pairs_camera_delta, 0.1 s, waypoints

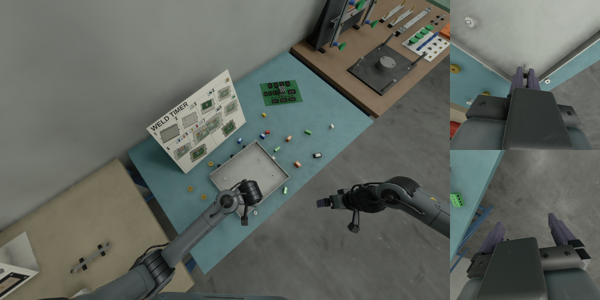R 443 225 747, 0 36 93, 100 3 -1, 94. L 81 217 785, 0 36 93, 95 30 -12, 12. Base. Camera 1714, 0 -36 -93

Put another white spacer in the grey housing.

R: position x=+0 y=+0 z=+0 | L: position x=+0 y=+0 z=+2 rotation rx=+0.0 ry=-0.1 rz=+0.0 grip=-5 | base forward=+0 left=+0 turn_left=+0.0
